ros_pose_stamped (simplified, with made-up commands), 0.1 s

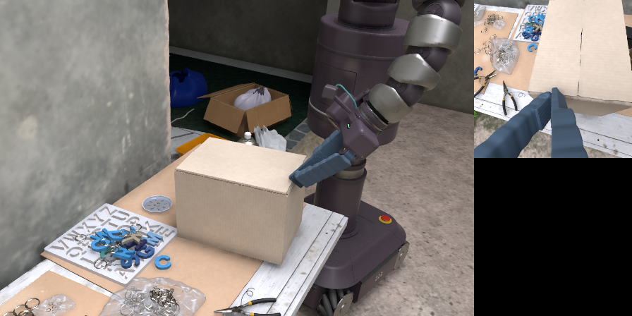R 565 221 205, 40 -47 -79, -77 -64 0, 0. Camera 1238 695 689, -63 -61 -48, -72 69 5
pose: {position: {x: 0.5647, y: 0.2210, z: 0.2046}, orientation: {x: 0.857, y: -0.400, z: 0.295, w: 0.137}}
gripper: {position: 0.0000}

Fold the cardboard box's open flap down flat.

pose: {position: {x: 0.5664, y: 0.2211, z: 0.2014}, orientation: {x: 0.856, y: -0.400, z: 0.296, w: 0.136}}
